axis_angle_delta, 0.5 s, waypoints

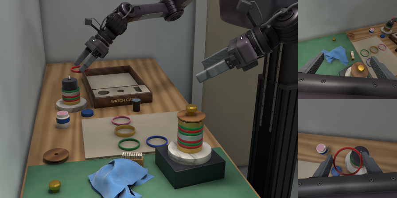R 611 -293 177, 72 0 -69, 0 -100 0, 69. L 458 332 323, 67 -51 -54, -61 -79 -1, 110. Base. Camera 922 1054 587, -37 -85 -37, -91 40 0

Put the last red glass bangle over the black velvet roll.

right position: 3.3 -4.1 -1.3; rotation: -0.01 -0.05 -1.00 3.1; gripper: 6.3
left position: 0.0 0.1 0.0; rotation: 0.10 -0.98 -0.20 0.1
base: -0.1 0.0 0.0
